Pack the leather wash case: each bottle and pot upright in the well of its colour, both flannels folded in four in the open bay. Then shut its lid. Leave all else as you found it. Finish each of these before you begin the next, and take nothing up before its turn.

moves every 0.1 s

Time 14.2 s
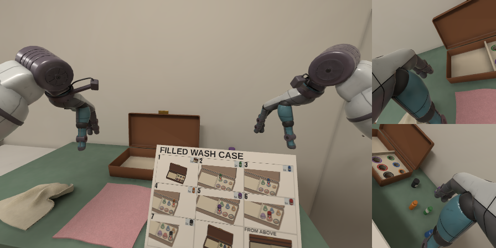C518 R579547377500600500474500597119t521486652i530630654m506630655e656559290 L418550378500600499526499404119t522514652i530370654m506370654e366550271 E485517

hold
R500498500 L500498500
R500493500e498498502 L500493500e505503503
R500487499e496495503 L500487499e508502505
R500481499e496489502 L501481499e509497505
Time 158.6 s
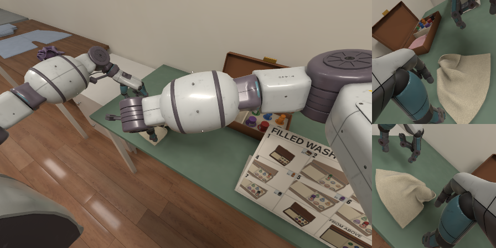C549 R473628356501600504528496596043t521514653i522602654m509555593e578544315 L440633406506600500400506501042t521485653i522399654m509446593e363578312 E522549

R477534508501501500500e482566496 L459514499499495500500
R485533504e488558492 L475520500499497500500
R495527501e497546490 L490522500
R501515500e502527492 L501515500
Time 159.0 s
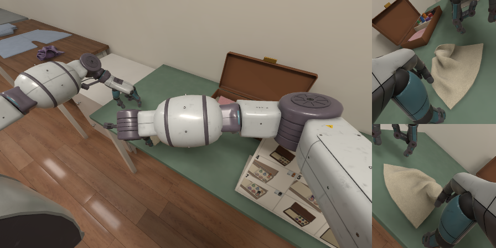C549 R468640357502600504528495596043t521514653i522602654m509555593e573567312 L431640406506600499400506498042t521485653i522399654m509446593e359576308 E522549

R502507500e502511496 L502506500500500501500
hold
hold
hold
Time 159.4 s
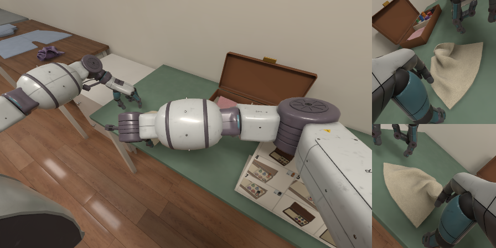C549 R468641357502600505528495596043t521514653i522602654m509555593e573570312 L431641406505600500400505498042t521485653i522399654m509446593e359577309 E522549

hold
R497506504500501500500e496514497 L503506497500501500500
R494512508500503500500e491529493 L505512493500502500500
R489520512500504500500e485544488 L507520489500503500500
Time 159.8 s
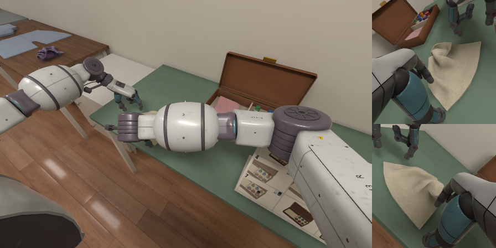C549 R466643359502600505531495595043t521514653i522602654m509555593e571575310 L432644404505600499400505499042t521485653i522399654m509446593e359578308 E522549

R488522515500504500500e482546485 L507522489500504500500
R489524511e483543483 L507524490
R494521507501502500500e488537484 L505520494500502500500
R497518503e493532484 L503517497
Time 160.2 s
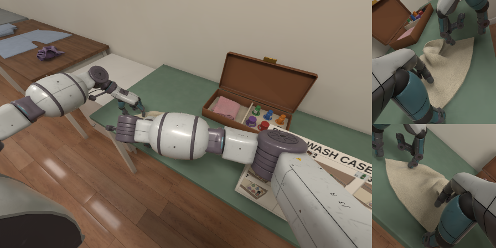C549 R463652363502600504534496594043t521514653i522602654m509555593e565592304 L435653401505600499400505503042t521485653i522399654m509446593e360581307 E522549

R499516501e496529484 L501516498
R500510501e498518489 L500509500
hold
L500502500
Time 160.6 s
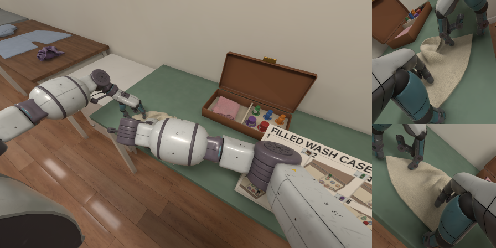C549 R463655364502600504534495594043t521514653i522602654m509555593e564599300 L435656401505600499400505503042t521485653i522399654m509446593e361583307 E522549

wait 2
Rt501503500i500496500 L501502500t501495500i500504500
R500502502t501504500i500495500 L502502500t501493500i500505500
R501502503i500495500 L503502500i500505500
R501502504t501505500i500495500 L504502500t500495500i500505500
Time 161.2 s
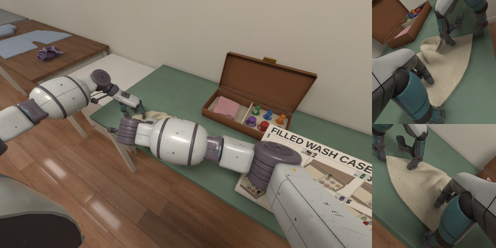C549 R463655364502600504534495594040t521515653i522597654m509555593e564599300 L435656401504600499400504503036t522481653i522403654m509446593e361583308 E522549

R502502504i500496500 L505501501i500505500
R502502504t500505500i500496500 L505501500t500496500i500505500
R502501504t500505500i500496500 L504502500i500505500
R502501504i500496500 L503502500t500496500i500504500
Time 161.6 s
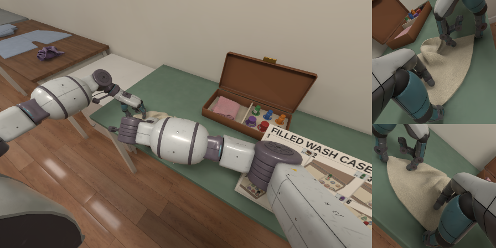C549 R463655365502600504534495594034t521518653i522592654m509555593e564599300 L437656401505600499400505503030t521478653i522409655m509446593e362584308 E522549

R501502505t500505500i500496501 L504502500t500496500i500504500
R501502505t500505500i500496501 L504502500t500495500i501504500
R502501504i501495500 L504502500i500504500
R502501504t501505500i501493500 L504503500t500495500i500504500
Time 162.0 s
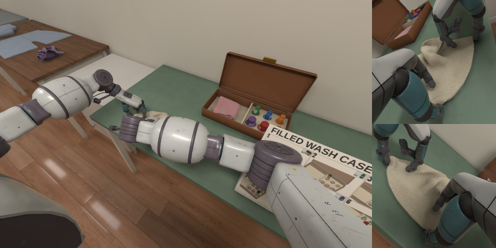C549 R464655367502600504534495594028t521522653i522587655m509555593e564599301 L438656401505600499400505503025t521475653i523414655m509446593e362584308 E522549

R502502504t501505500i501493500 L504503500i500504500
R501502504t500505500i500494500 L504502500t500495500i501504500
R502502504t500506500i500493500 L504502500t500495500i500504500
R502501505t500506500i501494500 L504503500t500495500i500504500
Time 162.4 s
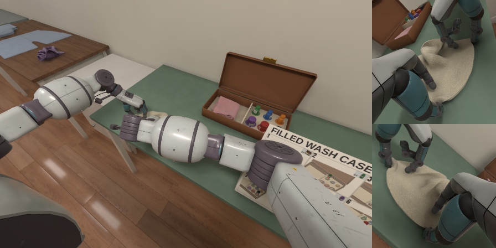C549 R464655368502600504534495594021t521526654i523579655m509555593e564599301 L440656401505600499400505503019t521472653i523419655m509446593e363585309 E522549

R502501505t500507500i501493500 L504503500t500495500i500504500
R501502504t500507500i501493500 L504502500t500494500i501505500
R501502504t500507500i501494500 L504502500t500494500
R501502504t500507500i501493500 L504502500t500494499i500504500
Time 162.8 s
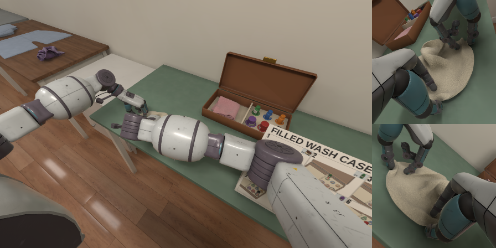C549 R465655370502600505534495594009t521533654i524571656m509555593e564599301 L441656401505600499400505503011t521467654i524424655m509446593e363585309 E522549

R501501503t500507499i501493499 L503502500t500494499i500504500
R501502502t500507499i501493498 Lt500494500i500504500
Rt500507499i501494498 Li500504500
Rt500506500 L501502500t500496500i501505500
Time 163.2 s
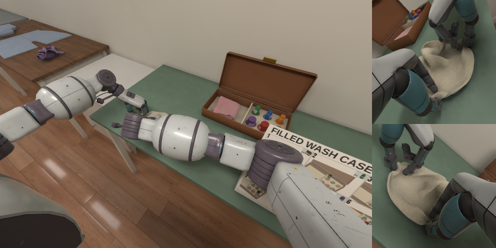C549 R465655370502600505534495594001t521538654i525565655m509555593e564598301 L442656401505600499400505503004t521462654i524428655m509446593e363585309 E522549

Rt500507500 Lt500494500i501505500
Rt500507500 Lt500494500i501506500
Lt500493499i501506499
Rt501509498m500500499 Lt500492499i501507498
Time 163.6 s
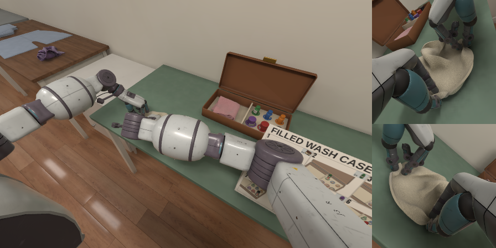C549 R465655370502600505534495594000t521541655i525565655m509555593e564598301 L442656401505600499400505503000t521459654i525433656m509446593e364585309 E522549

Rt501514496i501490497m500499496 Lt500494499i501504499
Rt502519494i503485495 Lt500490498i501508498m500500499
Rm500500496 Lt501484495i502514495m500500496
Ri503485494m500500496 Lt501480494i503519493
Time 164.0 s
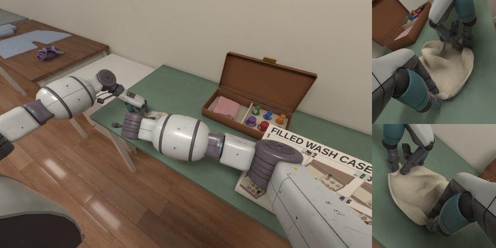C549 R465655370502600505534495594000t522542654i527564655m509554589e564598301 L442656401505600499400505503000t521457654i525435655m509446591e363585309 E522549

Ri501485494m500500496 Lm500500496
Rm500500496 Li503518493m500500496
Rm500500496e501497502 Lm500500496
Rm500500496e503485508 Lm500500496
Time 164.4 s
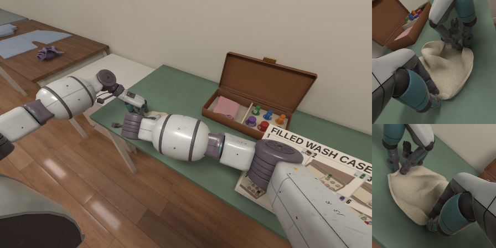C549 R465655370502600505534495594000t521543654i525565655m509554584e564598301 L442656401505600499400505503000t521458654i525436655m509446585e363585309 E522549

Rm500500496e504473514 Lm500500496
Rm500501497e503467517 Lm500500496
Rm500501498e501466517 Lm500500496
Rm500501499e500465516 Lm500499497
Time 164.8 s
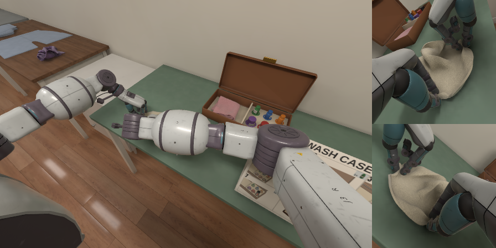C549 R465655370502600506534494594000t521543654i525565655m509555579e565586307 L442655401505600499400505503000t521457654i525435655m509445580e363585309 E522549

Re498464515
Re496464514
Re494463513
Re492463512
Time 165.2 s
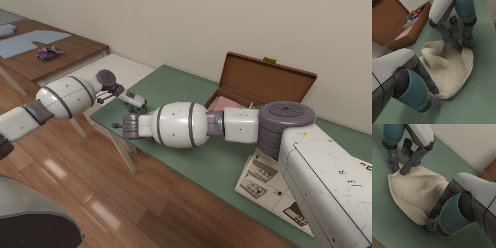C549 R465655370502600506534494594000t521543654i525565655m509556579e563572313 L442656401505600499400505503000t521457654i525435655m509445579e363585309 E522549

Re492467510
hold
hold
hold
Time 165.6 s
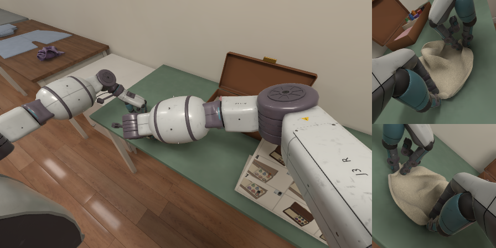C549 R465655370502600505534494594000t521543654i525565655m509556579e562563316 L442655401505600499400505503000t521457654i525435655m509445579e364585309 E522549

R505491501e509501498 L503492500500497500500
R510479501e519506496 L506480500500492500500
R517463499e529506494 L509463498500487500500
R522455495e532490496 L512453492500484499500
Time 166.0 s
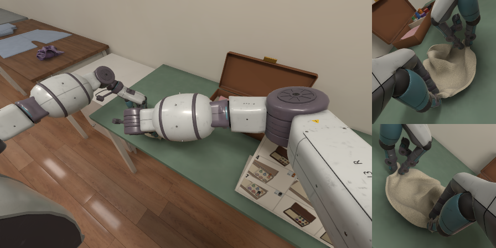C549 R469647370502600505534495594000t521543654i525565655m509556579e568565313 L444648400505600499400505493000t521457654i525435655m509445579e360581307 E522549

R525450490e533475498 L511448487501482499500
R525451485e532469498 L510451481500481499500
R525454481e533473496 L509454477500480499500
R526452481e533471495 L510453476500480499500
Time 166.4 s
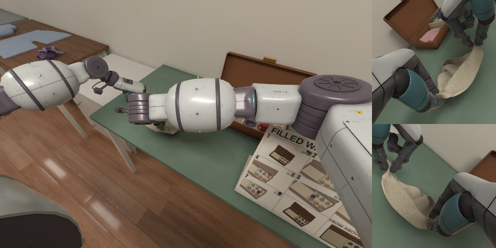C549 R478630366501600506534494594000t521543654i525565655m509556579e581555313 L448631395505600501404505471000t520457654i525435655m509445579e350564301 E522549

R528451479e533472493 L511452475500481499500
R528452478e533472491 L511452474500481499500
R527452479e530472490 L510452475500481499500
R525455480e528473490 L509455476500482499500
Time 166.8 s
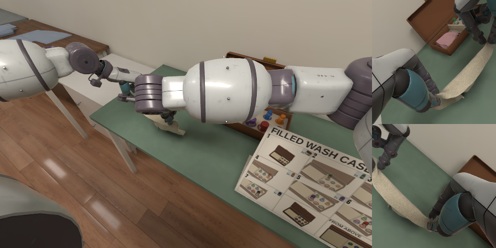C549 R489611358501600506534494594000t521543654i525565655m509556579e594544309 L452611385504600503416505446000t520456654i525435655m509445579e343542295 E522549

R520464483e523479491 L507465481499485499500
R515473488e516484493 L505474487499489500500
R507486494499499499500 L503487494
R503495499 L501496498500498500500
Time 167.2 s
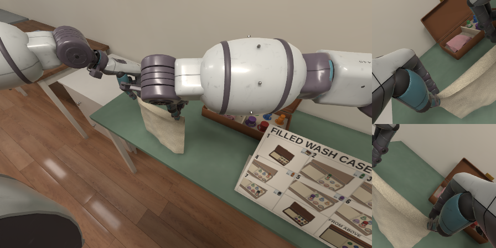C549 R496597352502600506534494594000t521543654i525565655m509556579e601537307 L454598378504600504428505431000t519456654i525435655m509445579e341532293 E522549

R499500501499500500500
hold
hold
hold
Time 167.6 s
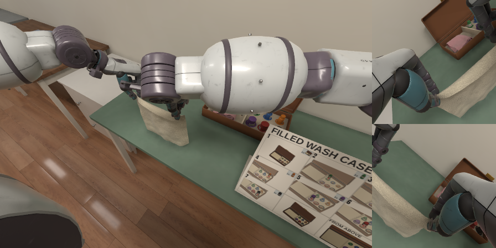C549 R496597352502600505534495594000t521543654i525565655m509556579e601537306 L455598378504600504429505430000t519456654i525435655m509445579e341531292 E522549

hold
R503509504 L502509505
R506518509 L505517510
R511527517 L510526517
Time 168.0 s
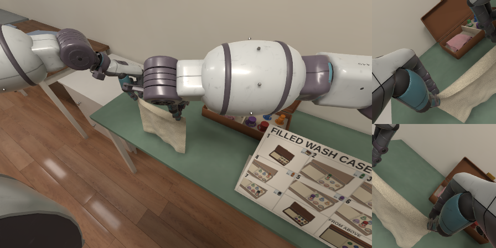C549 R497600353502600505534495594000t521543654i525565655m509556579e602539306 L455601380504600503429505430000t519456654i525435655m509445579e342537294 E522549

R514527524e509511495 L514527524
R519524529e511508494 L518525530
R522517533e512505494 L521518533
R523513535e512505493 L523513534
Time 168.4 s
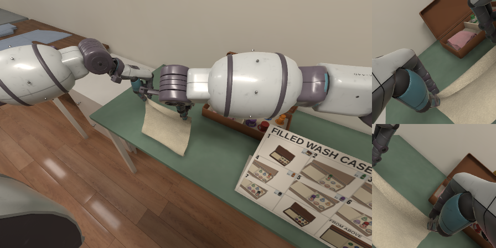C549 R503609362502600504534495594000t521543654i525565655m509556579e605543304 L461610389504600503428505430000t519456654i525435655m509445579e350561302 E522549

R523512535e510505494 L523512535
R522517533e508507495 L522516533
R520525530e506513496 L520525530
R517529528e504516496 L517529527
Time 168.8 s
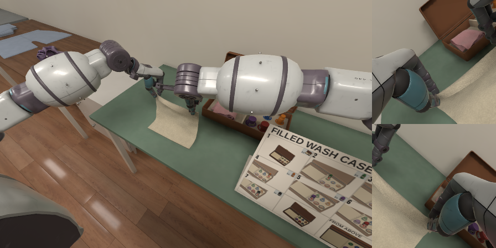C549 R513617377502600504534496594000t521543654i525565655m509556579e608545302 L471617403504600503428505430000t519456654i525435655m509445579e363578312 E522549

R516531526e502516497 L515531525
R515533523e500517498 L514534523
R514533521e499517498 L514533522
R511527518 L511527518
